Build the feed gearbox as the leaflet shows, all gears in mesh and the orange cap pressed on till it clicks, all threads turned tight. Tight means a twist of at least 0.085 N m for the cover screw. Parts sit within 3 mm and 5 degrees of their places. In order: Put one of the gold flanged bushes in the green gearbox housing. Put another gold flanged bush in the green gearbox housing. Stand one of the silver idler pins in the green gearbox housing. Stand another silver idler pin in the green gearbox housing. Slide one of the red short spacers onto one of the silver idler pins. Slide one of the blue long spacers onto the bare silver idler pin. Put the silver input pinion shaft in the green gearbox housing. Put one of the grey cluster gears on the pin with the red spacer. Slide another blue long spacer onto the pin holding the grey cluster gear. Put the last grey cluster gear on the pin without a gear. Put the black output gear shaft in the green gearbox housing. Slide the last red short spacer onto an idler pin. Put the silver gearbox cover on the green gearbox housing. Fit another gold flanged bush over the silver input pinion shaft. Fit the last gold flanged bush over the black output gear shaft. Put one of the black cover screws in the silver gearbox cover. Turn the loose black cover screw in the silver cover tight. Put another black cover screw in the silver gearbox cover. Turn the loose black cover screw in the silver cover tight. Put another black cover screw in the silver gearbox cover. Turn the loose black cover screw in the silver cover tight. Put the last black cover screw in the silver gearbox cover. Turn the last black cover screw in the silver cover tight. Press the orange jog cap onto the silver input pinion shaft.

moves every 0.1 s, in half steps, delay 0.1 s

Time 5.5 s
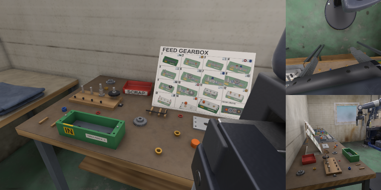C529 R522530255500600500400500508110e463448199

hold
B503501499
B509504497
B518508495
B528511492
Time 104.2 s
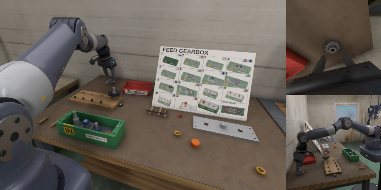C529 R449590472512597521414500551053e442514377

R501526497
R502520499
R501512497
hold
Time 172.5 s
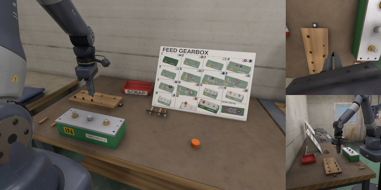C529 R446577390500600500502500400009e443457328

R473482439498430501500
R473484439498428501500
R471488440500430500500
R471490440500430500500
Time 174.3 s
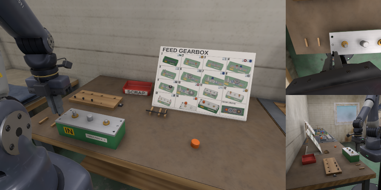C529 R429576353500600500600500496009e439449303

hold
R499508498
R499516496
R499516496
R499512498
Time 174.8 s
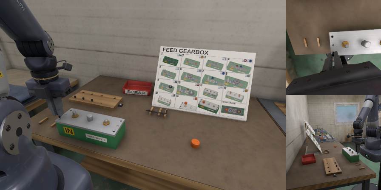C529 R429577353500600500600500496009e438449305

R502512499
R502514499
hold
R500502500
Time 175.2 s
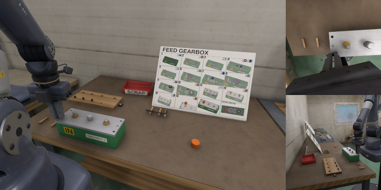C529 R429580353500600500600500496009e438450309

hold
hold
R500502500501546502500
R500502500501592502500
R500502500500608500500
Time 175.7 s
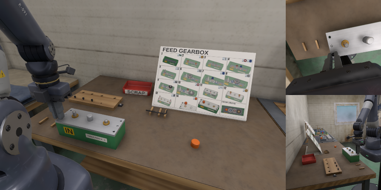C529 R429580353500600500596500473009e438450309

R502502499500610500500
R502502499501610502500
R502502499500610500500
R502502499500612500500
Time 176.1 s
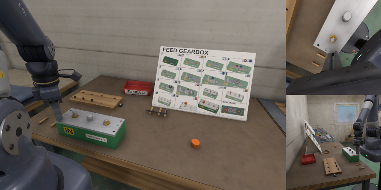C529 R428581353500600500545500411009e438450308

R502502499500610500500
R502502499499612503500
R502502499499610503500
R501502497500610500500
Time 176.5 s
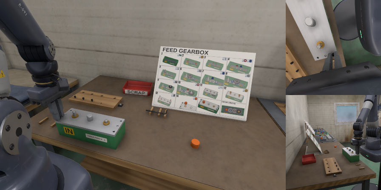C529 R428581353499600500464500407009e438450309

R501502497500610500500
R501502497498608501500
R501502497498610501500
R501502497498610501500
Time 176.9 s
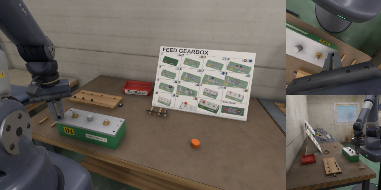C529 R429581353500600500407500463009e438450309

R501502497501610502500
R501502497501610502500
R501502497498610501500
R499502498498610501500
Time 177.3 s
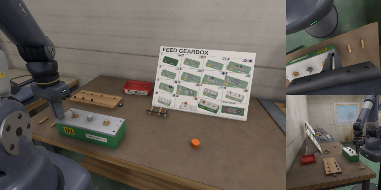C529 R429581353500600500410500544009e438450309

R499502498501610502500
R499502498501610502500
R499502498500612500500
R499502498500612500500
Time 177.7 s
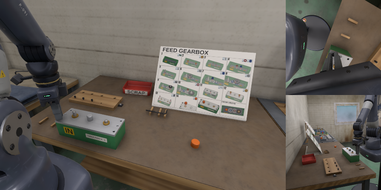C529 R429581353500600500471500596009e438450309

R499502498501610502500
R499502498501610502500
R499502498499610503500
R499502498499610503500
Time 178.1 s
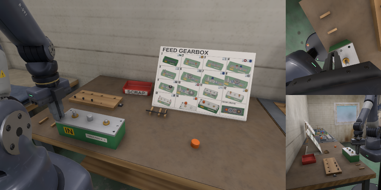C529 R429581353500600500551500586009e438450309

R500502500500604500500
R500502500500566500500
hold
hold
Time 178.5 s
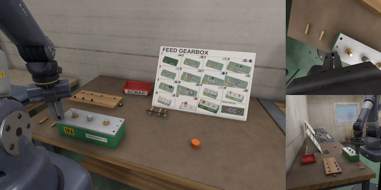C529 R429581353500600500591500543009e438450309

hold
R500502500500502500510
R500502500500502500508
hold
hold
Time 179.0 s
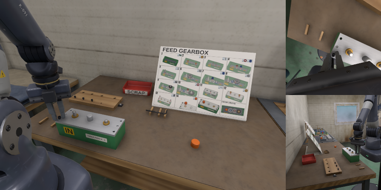C529 R429581353500600500591500542019e437450309

R502498499500474500500
R502498499500430500500
R500500500500400500500
R500500500500392500500
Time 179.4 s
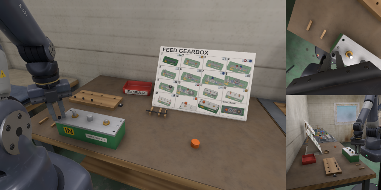C529 R429581353500600500578500562017e437450309

R502500499500390500500
R501500497500390500500
R501500497500388500500
R500498500500390500500
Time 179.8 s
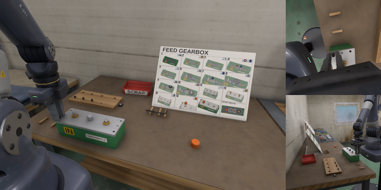C529 R429581353500600500506500600017e437450309

R502498499500390500500
R502500499500390500500
R502500499500390500500
R500500500500392500500
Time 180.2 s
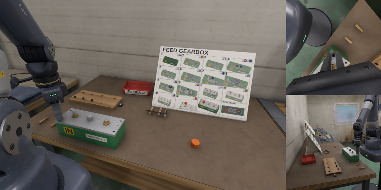C529 R429581353500600500430500571017e437450309

R500500500500392500500
R502500499500390500500
R502500499500390500500
R501500497500390500500
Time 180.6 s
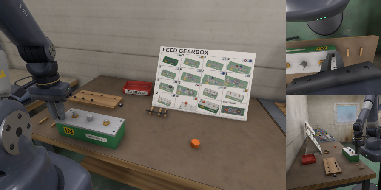C529 R429581353500600500400500496017e438450309

R499500498500390500500
R502498499502390499500
R502498499502388499500
R502500499499390498500
